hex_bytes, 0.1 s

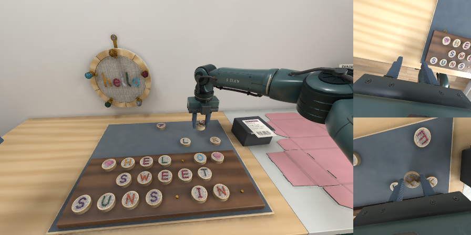R 99 340 487, 0 100 3, 99 -1 11, 41. L -383 183 207, -1 99 14, 100 0 7, 50. Base. Camera 413, 0 53 85, 100 0 0

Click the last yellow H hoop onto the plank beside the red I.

70879B7CE814809883B908008008008008008008CC800800800
